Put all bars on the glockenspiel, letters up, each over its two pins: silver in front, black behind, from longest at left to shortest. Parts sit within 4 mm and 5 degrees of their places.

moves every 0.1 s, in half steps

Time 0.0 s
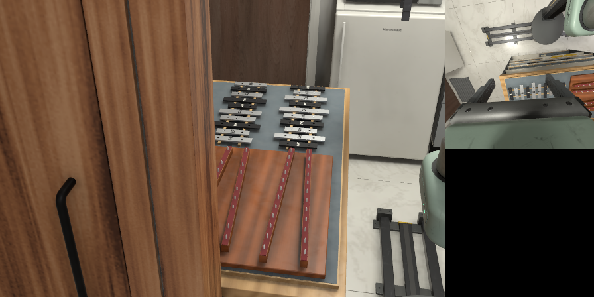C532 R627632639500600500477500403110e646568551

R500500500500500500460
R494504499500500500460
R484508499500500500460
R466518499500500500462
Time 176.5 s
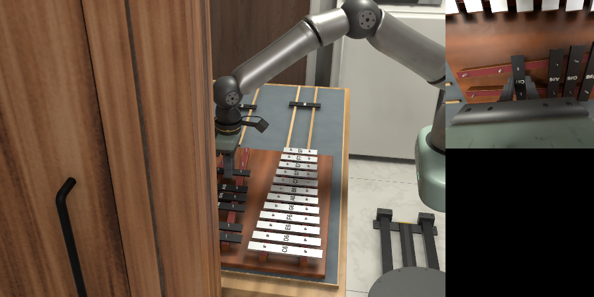C532 R497702542500600500480500402023e576609567

R500500500500498498503
hold
R500494500500500500500
R500484500
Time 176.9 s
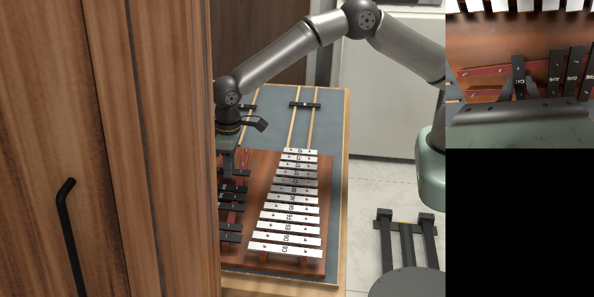C532 R497702542501600500480500402026e576609567

R503468507
R510450519
R524450540
R541466566
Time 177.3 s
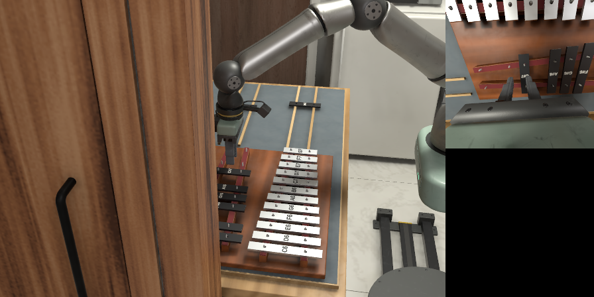C532 R499693546500600500480500402026e581603570

R551482583500500500505
R554492588
R554498588
R554500590
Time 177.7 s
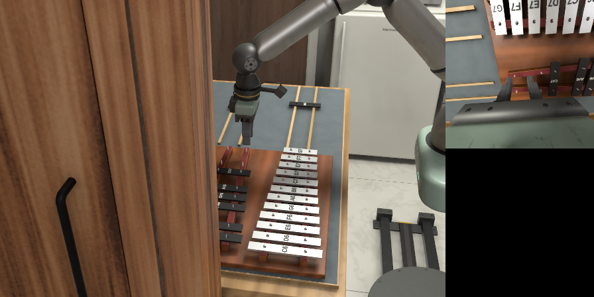C532 R511690566500600500480500402031e591592579

R556500590e544470544
R556500590
R554500590
R554500590
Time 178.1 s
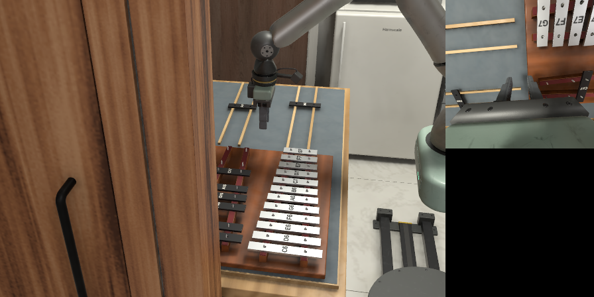C532 R523690586500600500480500402031e601586588

R554500590
R554500590
R554500590
R556500590
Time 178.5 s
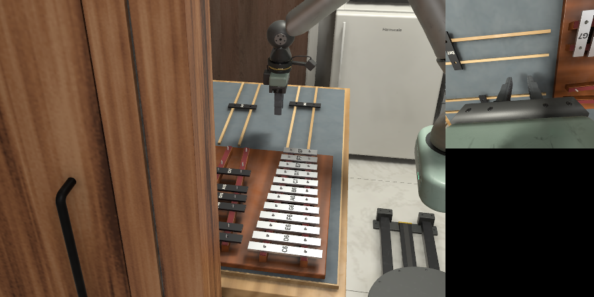C532 R535691606500600500480500402031e610582594

R556498590
R554500588
R554500590
R554500590
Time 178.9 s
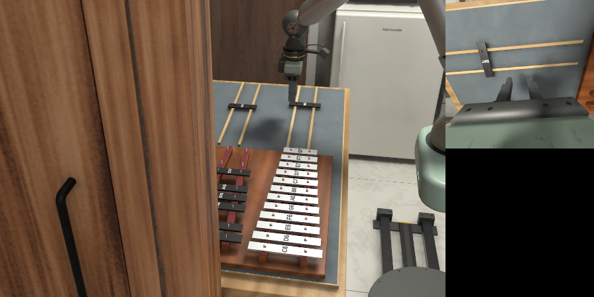C532 R548690626500600500480500402031e617580600

R553512585
R550534581
R538550561
R521554535
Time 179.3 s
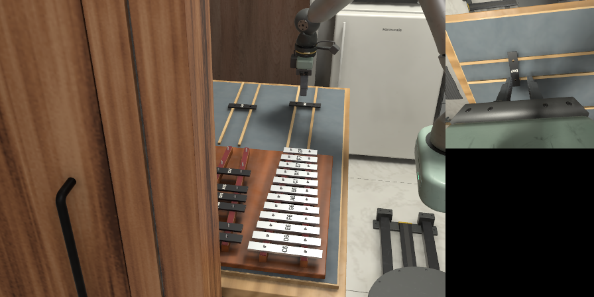C532 R558697644500600500480500402031e619582607

R509542514
R503524505
R500510500
hold
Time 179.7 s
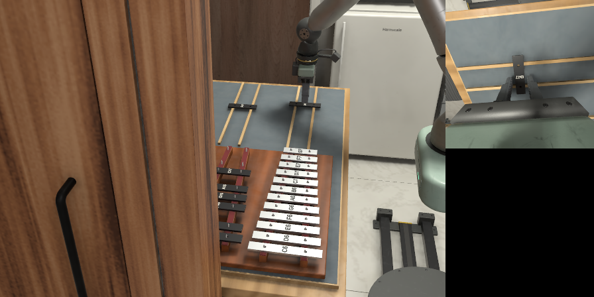C532 R560703646500600500480500402031e617584610

hold
hold
R500510500
R500520500
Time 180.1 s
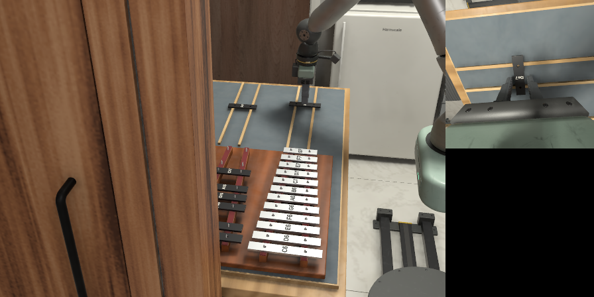C532 R559705645500600500480500402031e616584611

R500524500500502500500
R500522500
R500516500
R500510500
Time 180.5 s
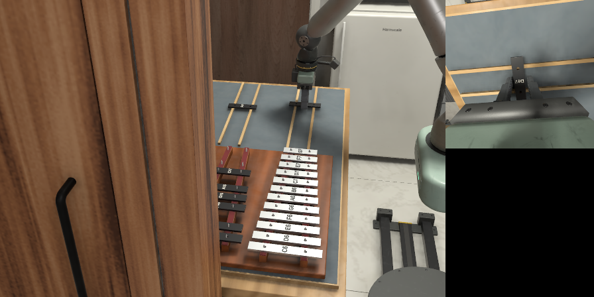C532 R559709646500600500479500402031e614586612

hold
hold
R502500500500500500497
hold
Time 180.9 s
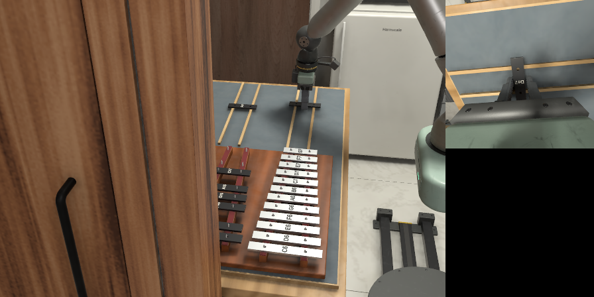C532 R559709645500600500479500402028e614586612

R500500500500500500497
hold
R500500500500500500497
hold
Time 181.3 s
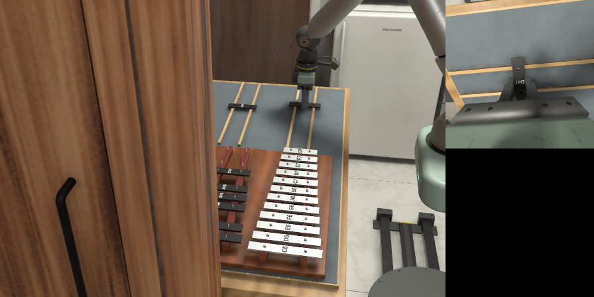C532 R560709646500600500479500402023e614586612

R500500500500500500497
hold
R500498500
R500488500
R500474500
R498452498
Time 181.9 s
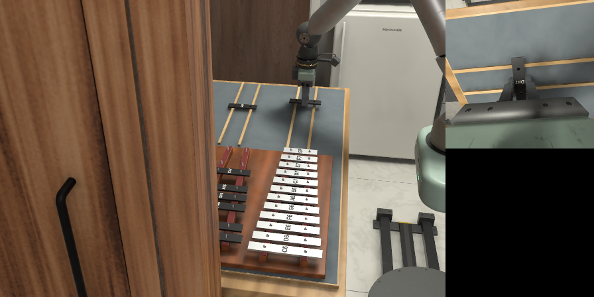C532 R560705645500600500479500402023e615585611

R494432490
R479428467
R459438442e512480466
R447464423
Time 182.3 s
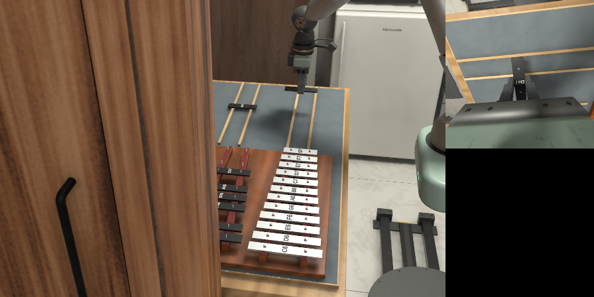C532 R553691636500600500479500402023e620580604

R443488414
R440500409
R440500407
R442500408
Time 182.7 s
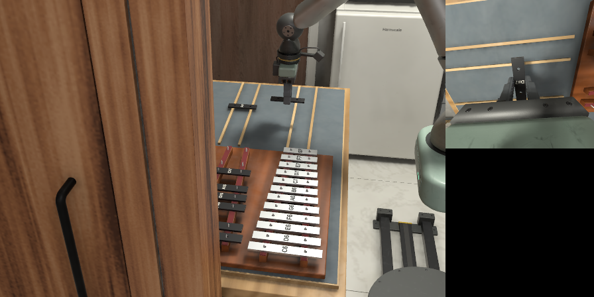C532 R540690615500600500479500402023e614581598

R440500409
R440500411
R440500409
R442500408
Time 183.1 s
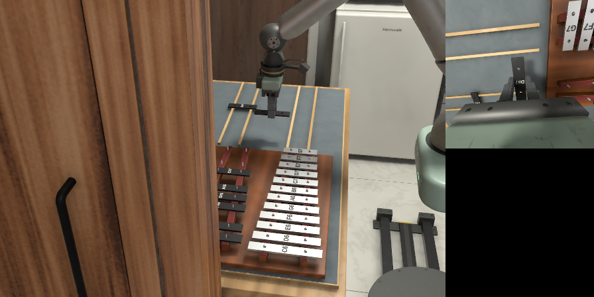C532 R527690595501600500479501402023e605584591

R442500409
R440502409
R440500409
R442500409
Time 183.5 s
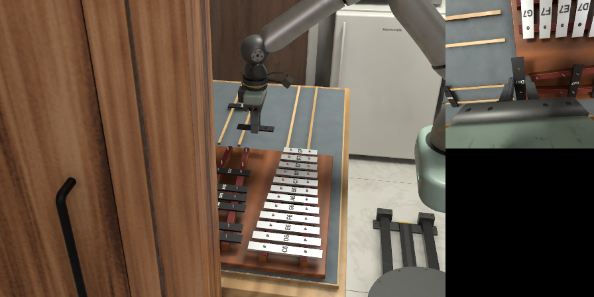C532 R514690574501600500479500402023e595590584

R440500409500498502500
R440506409
R445512414
R455524433
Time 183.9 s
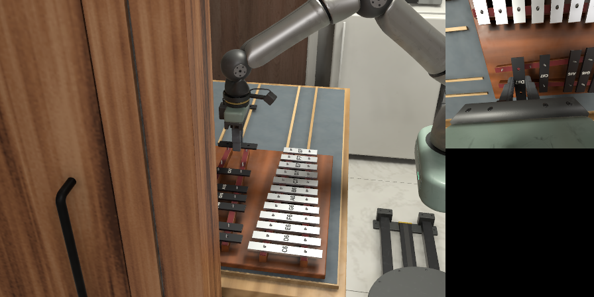C532 R501692555500600500480500402023e584599575

R469532454
R484526478
R495514493
hold
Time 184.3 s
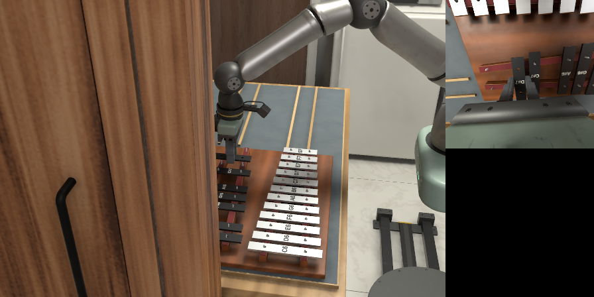C532 R498697550500600500480500402023e580604571

R500502500
hold
hold
R502506502
R502514502500500498500e494508509
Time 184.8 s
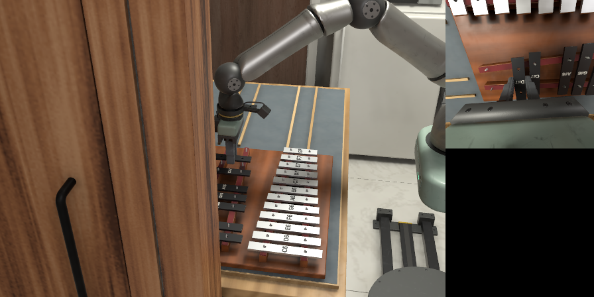C532 R499698551500600500480500402023e580604571

R500518502
R500518500
R500516498
R500510500
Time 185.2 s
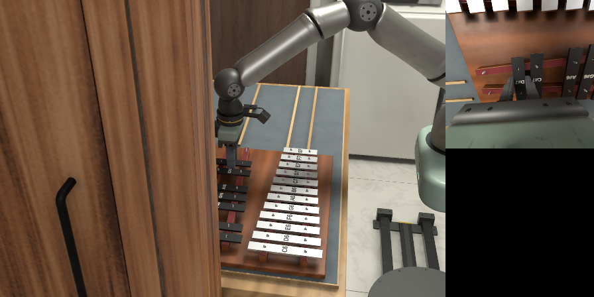C532 R499701551501600500480501402023e578606572

R500504500
hold
hold
R500500500498502500503
hold
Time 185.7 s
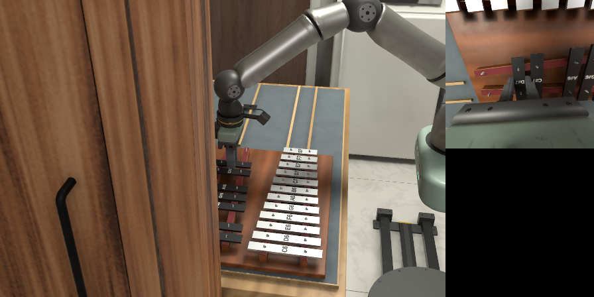C532 R499702551501600500479500402023e578607572

R500498500500500500500
R500490500
R500478502
R501460513
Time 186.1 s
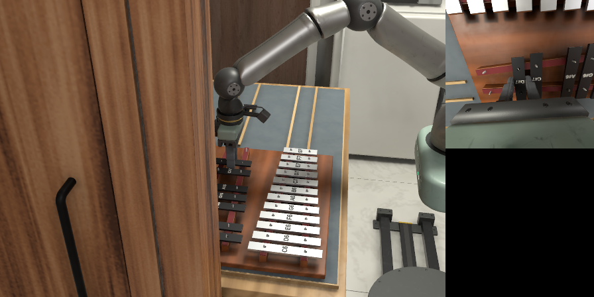C532 R499700551501600500479500402026e579606572

R504448529
R508456559
R508474586500500500505
R511488601
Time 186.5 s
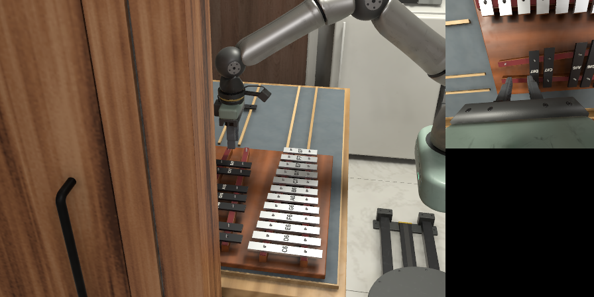C532 R500691563501600500479500402031e583601578

R512496603
R510500603
R510500603
R512500603
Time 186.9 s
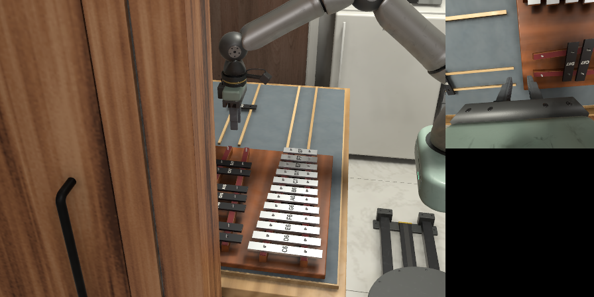C532 R502690586501600500479500402031e586599588

R512500603
R510502603
R510502603
R512500605
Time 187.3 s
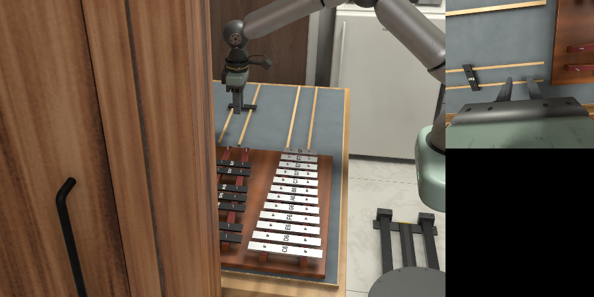C532 R505691609501600500479500402031e588600598

R512498603
R510502603
R511506601
R510524594502498502500e503528550
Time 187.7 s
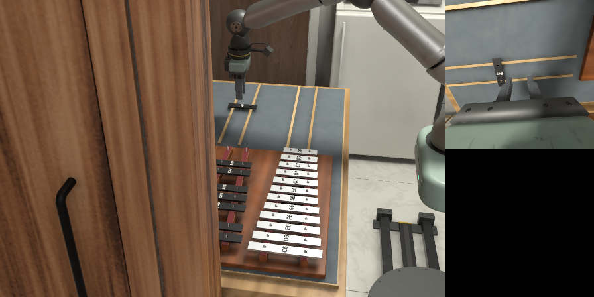C532 R507691632501600500479500402031e589604608

R510542584
R506552555500500500500
R503550525
R500532508
